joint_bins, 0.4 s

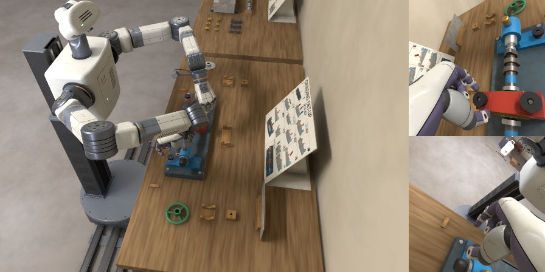R joints 119 45 -122 92 -46 108 42, 447 -280 182, 0 0 -100, -100 1 0, 22, tips 15 21 124, 15 72 125, 6 44 74, -10 40 66, -21 39 60. L joints 92 33 -87 103 85 -57 13, 533 0 151, 0 0 -100, -50 86 0, 24, tips 16 -19 124, 15 -73 125, 7 -43 71, -10 -40 61, -22 -40 56. Torso joints 636. Base. Camera 691 -1043 1145, -10 67 -74, 99 14 0

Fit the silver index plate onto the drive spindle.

128 128 128 128 128 128 128 57 128 128 128 128 128 128 128 128 128 128 128 128 128 128 128 131 127 131 126 133 125 124 60 128 128 128 128 128 128 129 127 128 128 128 129 128 129 130 128 128 128 128
